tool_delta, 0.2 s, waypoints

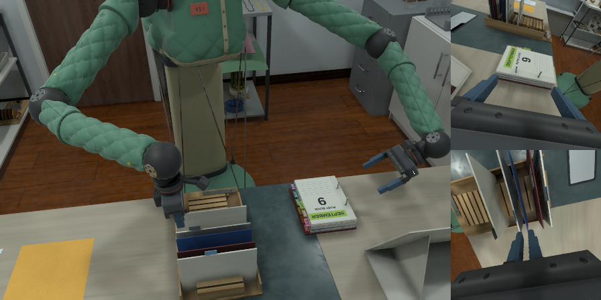R -145 785 707, 9 100 1, 14 0 -99, 11. L 454 884 964, -84 54 -10, -12 0 99, 110. Base. Camera 1012, -2 62 79, 100 3 0

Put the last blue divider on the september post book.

R499501530500500499501 L500500500 B500500500
